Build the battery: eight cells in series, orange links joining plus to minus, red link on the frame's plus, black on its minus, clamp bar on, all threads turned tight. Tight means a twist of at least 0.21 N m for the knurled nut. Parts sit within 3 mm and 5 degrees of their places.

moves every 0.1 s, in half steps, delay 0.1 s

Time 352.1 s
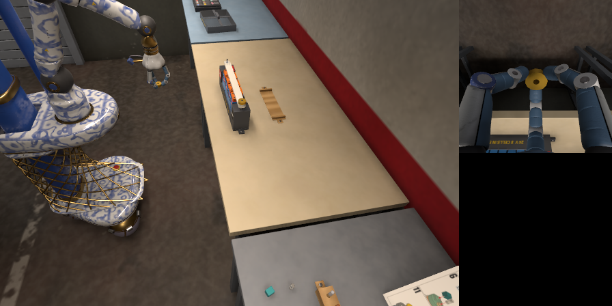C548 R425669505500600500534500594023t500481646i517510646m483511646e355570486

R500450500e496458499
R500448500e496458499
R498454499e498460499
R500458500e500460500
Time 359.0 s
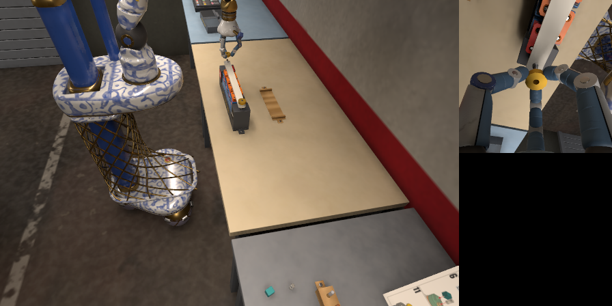C548 R502644527499600500400499498023t500481646i517510646m483511646e443534501

R500508500499502498500
R500516500
R502516501
R500512500
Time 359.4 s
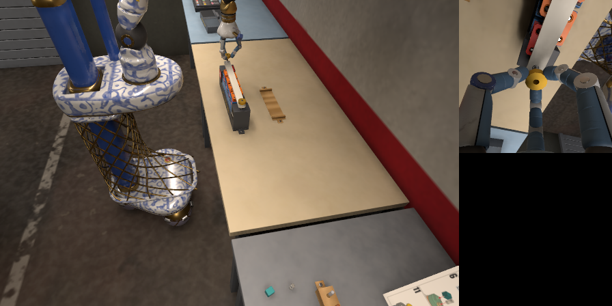C548 R502646528500600499400500499023t500481646i517510646m483511646e443534501

R500510500
R500508500
R500506500
hold
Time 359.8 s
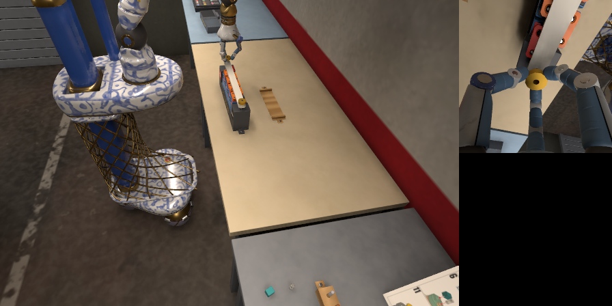C548 R502649528500600499400500499023t500481646i517510646m483511646e445535501

hold
hold
R500506500
R500512500500506500500
R500508500500544500500
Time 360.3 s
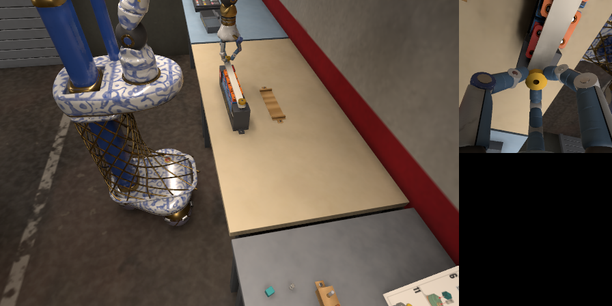C548 R502649528500600499400500499023t500481646i517510646m483511646e446535501

R500502500501586498500
R500502500501604498500t499506497i486496494m514493493
R500500500500606500500
R500500500500604500500
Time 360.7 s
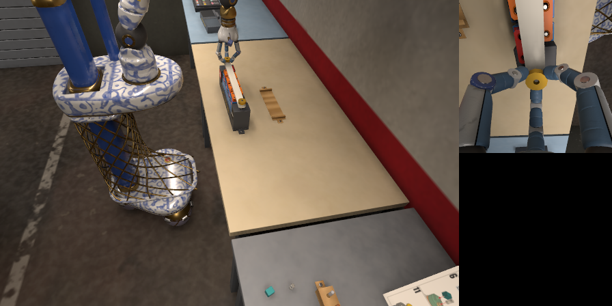C548 R502650527501600499414501551023t500481646i517510646m483511646e445535504

R502502501501606498500t499507497m515492493
R502500501501608498500
R502500501500606500500
R502502501501606498500
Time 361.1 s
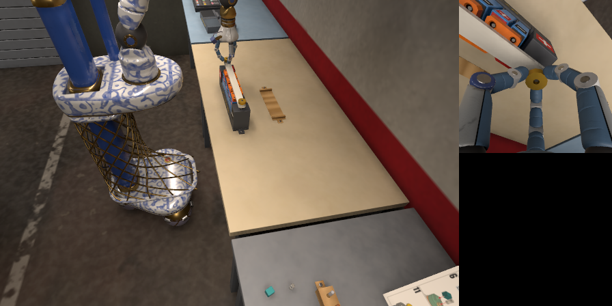C548 R502650527500600498477502597023t500481646i518510646m484511646e444535507

R502502501501606498500
R502500501502606499500
R502502501501606498500
R502502499501608498500
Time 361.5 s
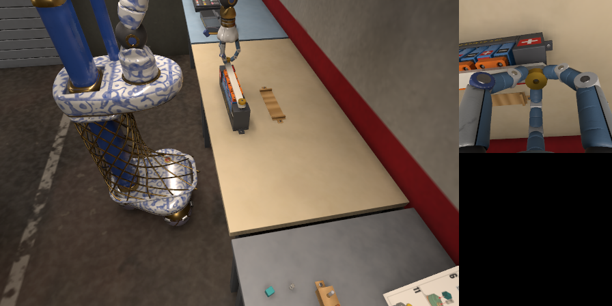C548 R502650528500600499554501584023t500481646i518509646m484511646e443535509

R502502499500606500500t499507497i484498494m513492493
R502502499500606500500m514491493
R502502499501608498500
R502502499501608498500
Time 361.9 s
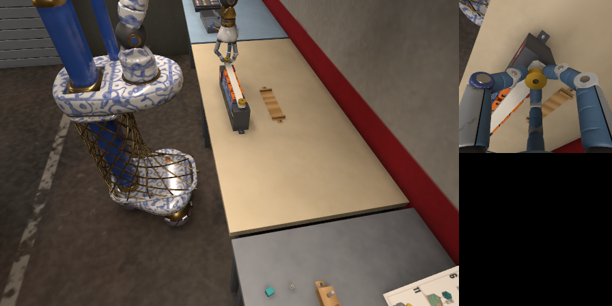C548 R502650528500600499598501518023t500480646i518509646m484510646e443535513

R502502499501606498500t499508497i485499494m513493493
R502502499501606498500
R501502496501606498500
R501502496500606500500
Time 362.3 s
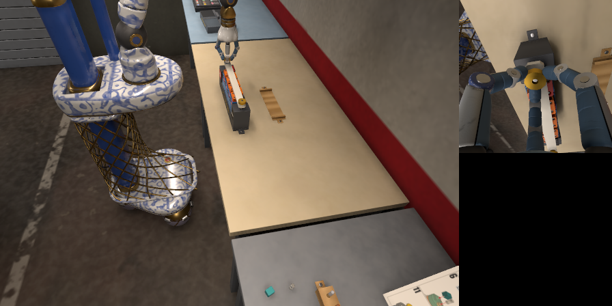C548 R502650528500600499581499441023t500480646i517509646m483509646e442535515

R501502496500606500500
R501502496499608498500
R501502496499606498500
R501502496501606498500
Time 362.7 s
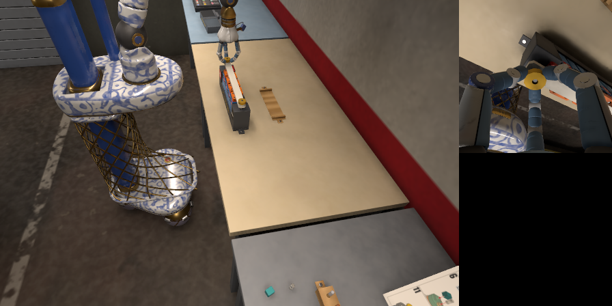C548 R502650528500600499512499401023t500480646i517509646m482509646e441536519

R501502496500608500500t500506498i490498496m511495496
R501502498500608500500t500502500i497499499m504498499
R501502498499600498500t500499500i501500500m500501500e493506529
R501502498498560499500t500498500i501501500m500500499
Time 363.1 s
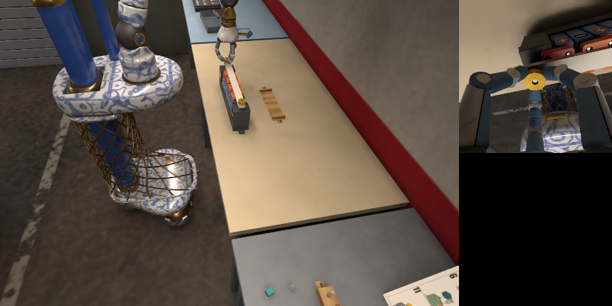C548 R502650528500600499436499423024t500480646i517510646m481509646e440536523

R502502501498514499500t500498500i502502500m499500500
R502502501500458500500t500497500i502502500m498500500
R500500500499414502500t500495500i504503500m496501500
R501500498499396502500i505503501m496503500
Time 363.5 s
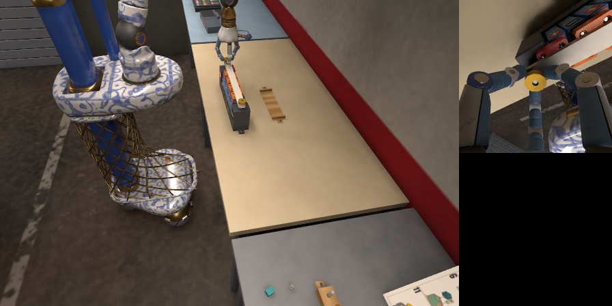C548 R503651528500600499426499432029t500477646i519511646m479511647e439537525

R502500501499392502500t500497500
R500500500499392502500m499502500
R500498500502392501500
R500498500502394501500
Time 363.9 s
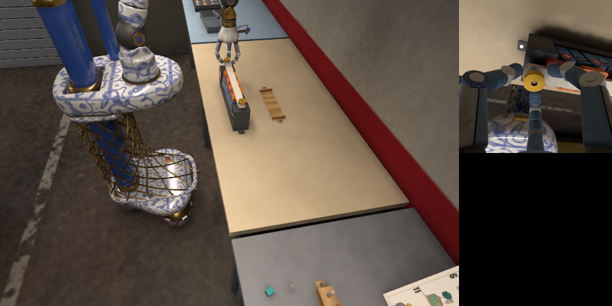C548 R503651528500600498499498400038t500473646i523514647m476514647e441536521

R500500500499394502500
R500500500499394502500i501500500
R500500500499392502500
R500500500499392502500
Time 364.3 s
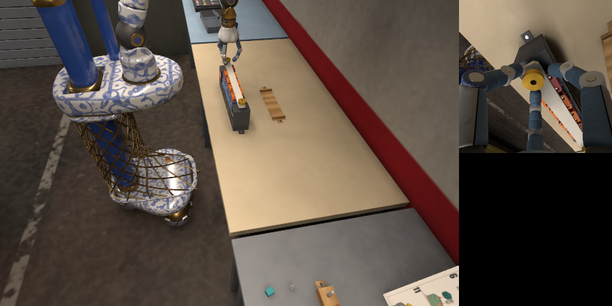C548 R503651528500600499571499430039t500473646i524514647m476514646e442535516

R500498500499394502500
R500498500499394502500
R500500500499394502500
R500500500499394502500
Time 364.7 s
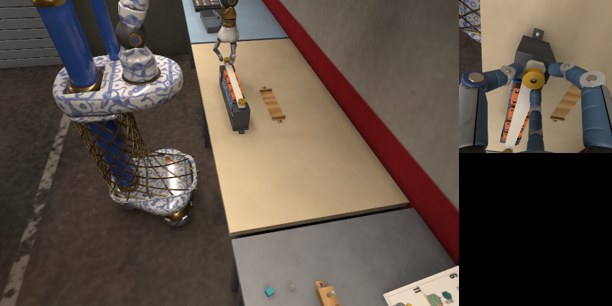C548 R503651528500600498600500504039t500473646i524514647m476514646e443535513

R500500500499394502500
R500500500499392502500
R500500500500394500500
R500498500500394500500
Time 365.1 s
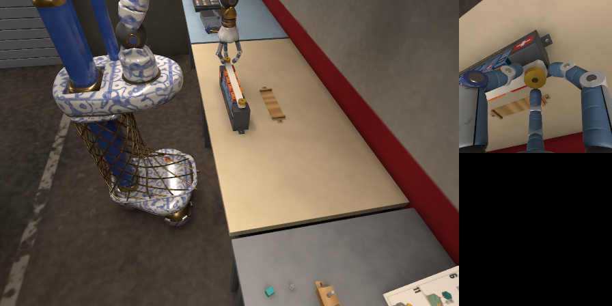C548 R503651528500600498566501576039t500473646i524514647m476514646e444535510

R500498500499396502500
R500500500499396502500
R500500500499394502500
R500500500499394502500
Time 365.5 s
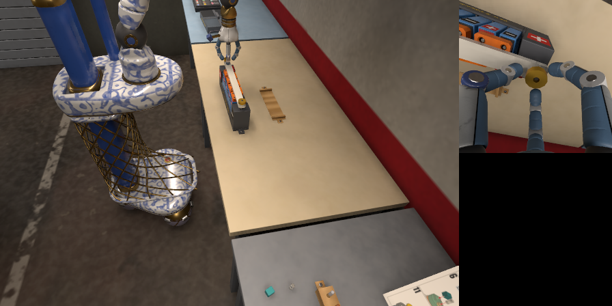C548 R503651528500600499490502599039t500473646i524514647m476514646e445535507

R500500500500394500500
R500500500500394500500e500500492
R500498500499396502500t500502500i497499500m502499500
R499498502499392502500t500504500i495498500m504498500
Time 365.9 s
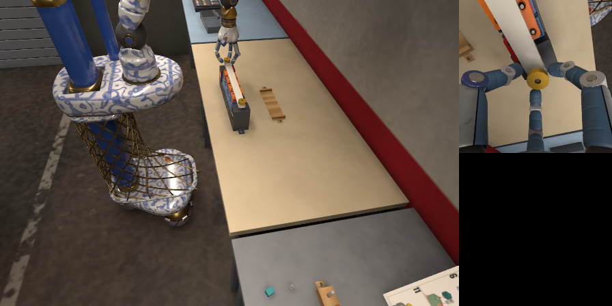C548 R503651528500600499421501562039t500473646i524514647m476514646e446535504

R500500500500400500500t500504500i495497500m504498500
R501500498500438500500t500504500i495497500m504497500
R500500500500480500500t500504500i495497500m504497500
Rt500504500i499499499m504497500
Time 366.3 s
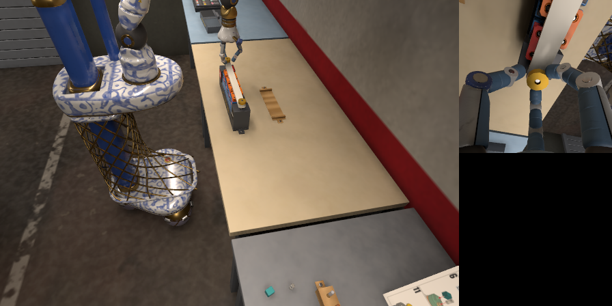C548 R503651528500600499400500499030t500477646i520512647m480512647e447536501

Rt500504500i500500499m501500500
Rt500504500m500501499
R500500500500508500500t500501500i497499499m502499499
R500500500500544500500t500503498i491495497m508495497
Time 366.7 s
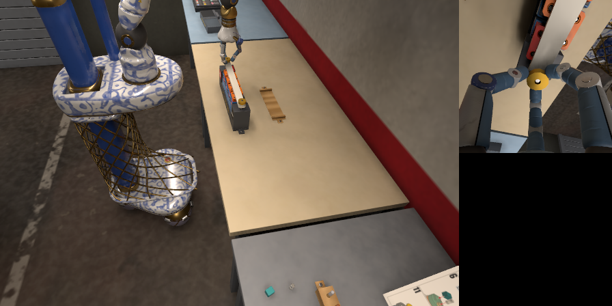C548 R503651528500600499400500498026t500481647i520512647m481511647e447536501

R500500500501584498500t500507496i486492494m513492494
R500500500501602498500t500509496i486493494m513491494
R500498500500608500500t500509496i484494493m513491493
R502498501500608500500
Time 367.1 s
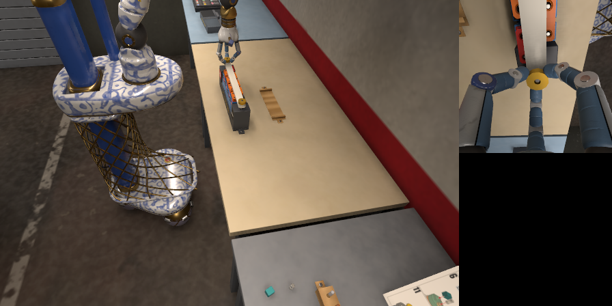C548 R503651528500600499413501549023t500482646i520509647m483510646e446535503

R502500501501608498500i484496493
R501498502501608498500m512491494
R501498502501608498500
R501500502501606498500
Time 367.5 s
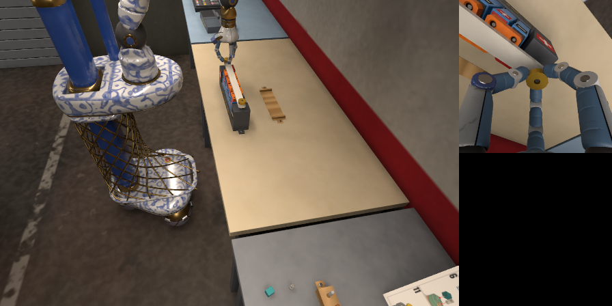C548 R502651527500600499477501597023t500482646i519508646m484510646e445535507

R503500503501604498500
R503498503501606498500
R504498501501608498500i484498494
R504500501501606498500
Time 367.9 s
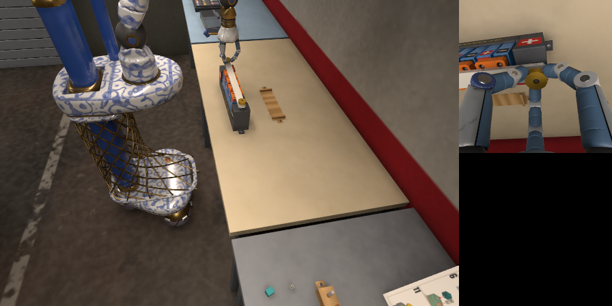C548 R502651528500600498554501584023t500481646i519508646m483509646e444535510

R504500501501608498500
R506498502501608498500
R506500502501608498500
R504500499501606496500
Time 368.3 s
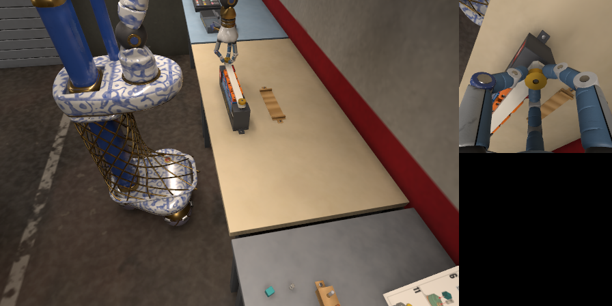C548 R502651528500600498598501518023t500480646i518508646m483508646e443535513

R504498499501606496500
R504500499501606498500
R504500499501606498500t500512494i486498494
R504500499501608498500
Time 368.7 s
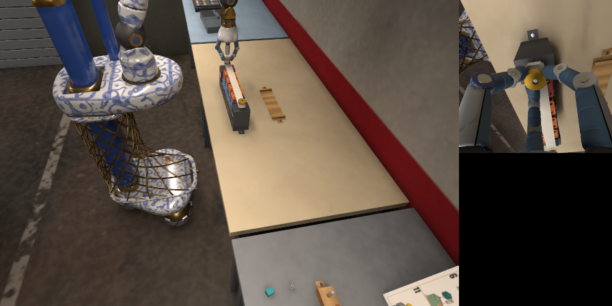C548 R502651528500600499581499441023t500480646i517509646m482508647e442535516

R505500497501606498500
R503500497499606498500
R503500497499608498500
R503500497501606498500t500511496i488496495m516494493
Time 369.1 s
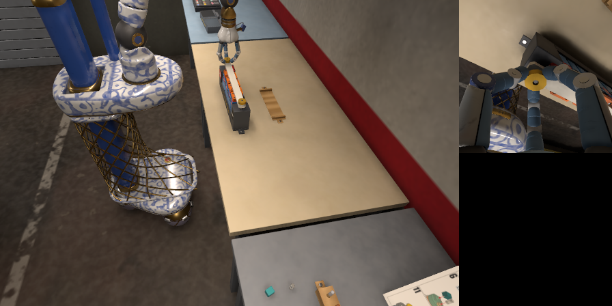C548 R502651528500600499512499401023t500481646i516510646m481508647e441536519

R503500497501608498500t500508497i491497496m512495495
R501500496499606498500t500502499i497499499m504498499
R501500496499598498500t500499500i501500500m500499500
R501500496501562498500t500498500m499500500
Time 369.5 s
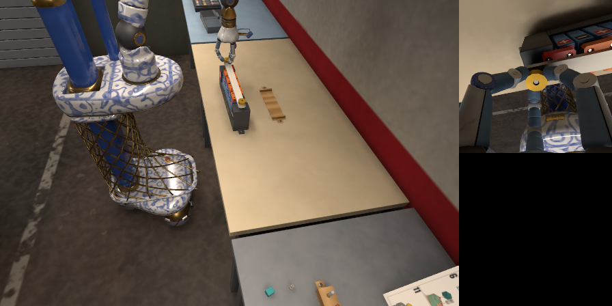C548 R503651528500600499437499423024t500481646i517510646m480509647e440537523

R501502498500514500500t500498500i501501500m499500500
R500502500498458499500t500497500i502502500m499500500
R502500501500414500500t500494500i505503500m496503499
R500500500499398502500i505503500m496505499
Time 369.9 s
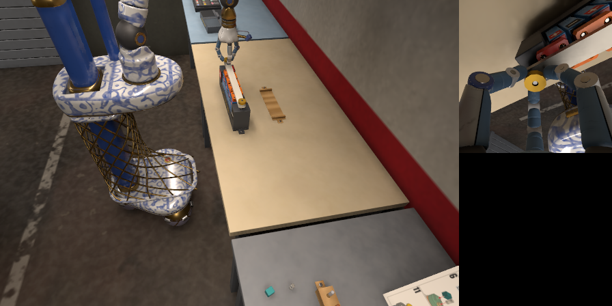C548 R503651528500600498427499431028t500478646i518511646m478509648e440537524

R500500500499394502500t500496500m498504499
R500498500499394502500i502501500
R500498500499392502500
R500500500499394502500i501501500
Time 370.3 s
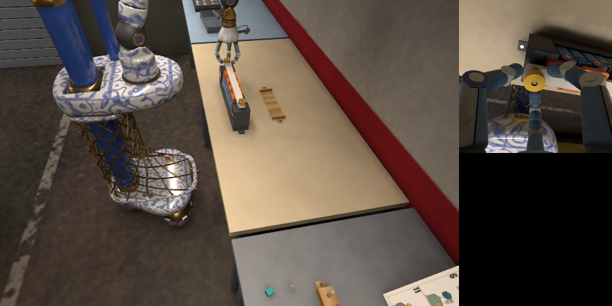C548 R503651528500600498499498400039t500473646i523513646m475514646e441536520

R500500500499394502500
R500500500501394502500
R500500500501394502500
R500498500500396500500
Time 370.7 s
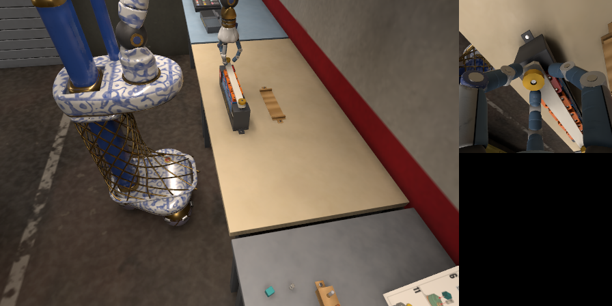C548 R503651528500600498572499431040t500473646i524514646m475514646e442536516

R500498500500394500500
R500498500499394502500
R500500500499396502500
R500500500499392502500
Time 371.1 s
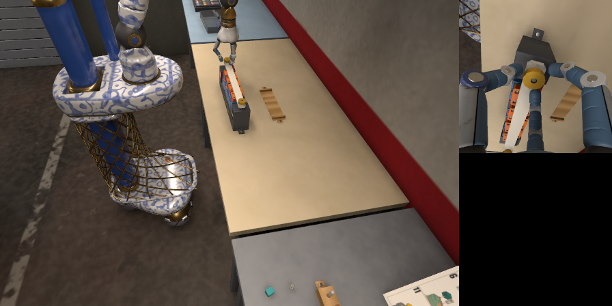C548 R503651528500600498600500504040t500473646i524514646m475514646e443535513

R500500500499394502500
R500500500499394502500
R500500500499394502500e502500494
R500498500500394500500
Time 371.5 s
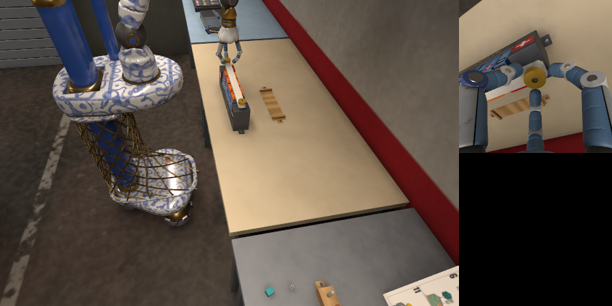C548 R503651528500600498565501576040t500473646i524514646m475514646e444535509

R500498500500392500500
R500500500499394502500
R500500500499396502500
R500500500500396500500
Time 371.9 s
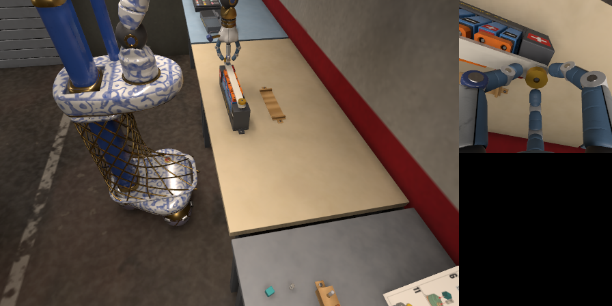C548 R503651528500600499489501599040t500473646i524514646m475514646e445535507

R500498500500394500500
R500498500498394501500
R500500500498394501500t500502500i498499500m502499500
R500500500500392500500t500504500i496497500m504498500
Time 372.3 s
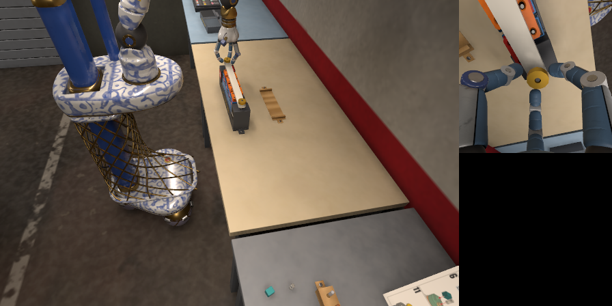C548 R503651528500600498421501561040t500473646i524514646m475514646e446536504

R500500500502402501500
R500500500500440500500t500504500i496497500m504498500
R500500500500480500500t500504500i496498500m504498500
Ri496498500m504498500
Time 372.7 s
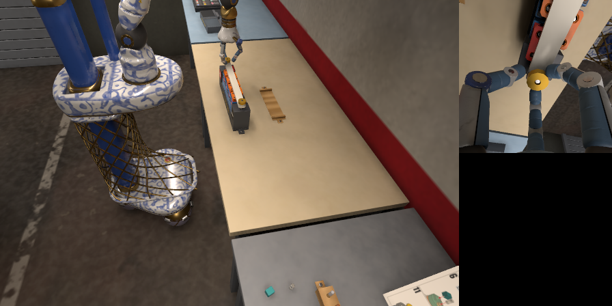C548 R503651528500600499400500499031t500477646i520512646m479512646e447536501

Rt500504501i500501500m504498500
Rt500504501i501501500m500501500
Rt500504501m499500500
R500500500500508500500t500502499i494497498m505497498
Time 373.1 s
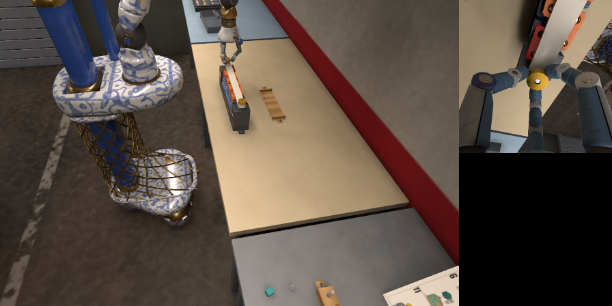C548 R503651528500600499400500497026t500481647i520512647m481511647e447536501

R500500500500544500500t500505496i489494495m511493495
R500500500500584500500t500507496i488493495m512493495
R500500500500604500500t500508496
R500500500501608498500t500509496i487495494m511493495
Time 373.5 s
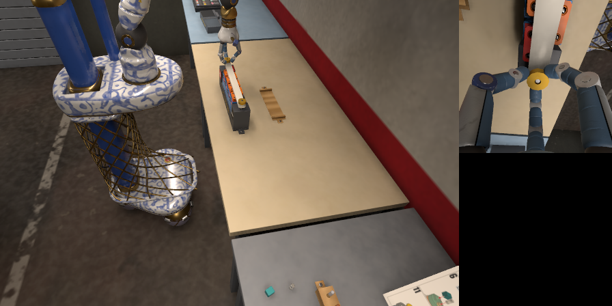C548 R503651528500600499405500530024t500482646i520510646m483510646e447536502

R500500500501606498500t500510495i485494493m511493494
R500498500500604500500i484494493m512492494
R499498502500606500500
R501498502501608498500
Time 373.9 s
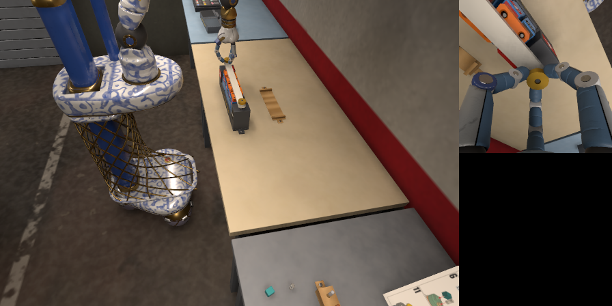C548 R503651527500600498457501590023t500482646i520509646m484510646e446535505

R501498502501606498500t500511495i484495493m511493494
R501500502501608498500
R503500503501606498500
R503498503501606498500
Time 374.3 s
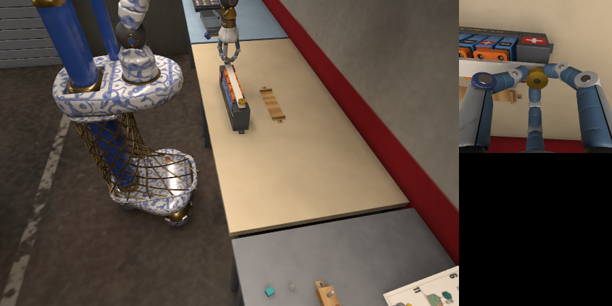C548 R502651527500600498536502593023t500481646i520509646m484508646e444535509

R503498503501604498500
R503500503501608498500
R505500504501606498500i485496494m511495495
R506498502501606498500
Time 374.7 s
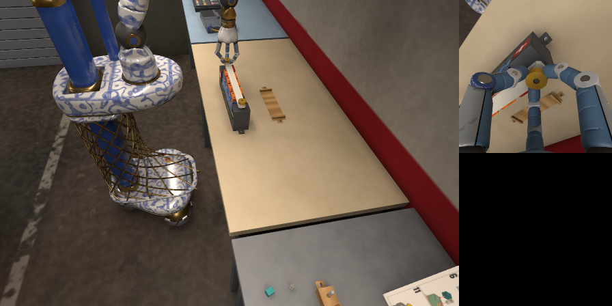C548 R502651527500600498593501538023t500481646i519509646m483507646e444535512

R506498502501608496500
R506500500501608496500i487496495m513496494
R506500500501606498500
R506500500501608498500i488495495
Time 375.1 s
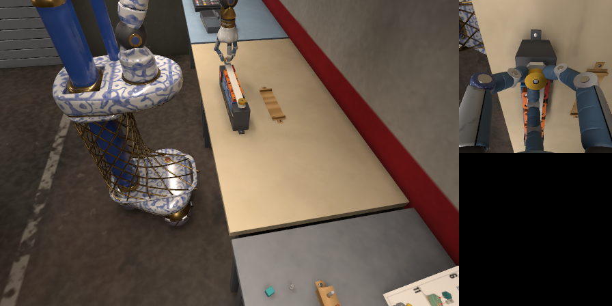C548 R502651528500600499591500459023t500480646i518509646m482507646e442535515

R506500500501608498500
R505500497499606498500
R505500497499606498500i489494495m515496494
R505500497501606498500
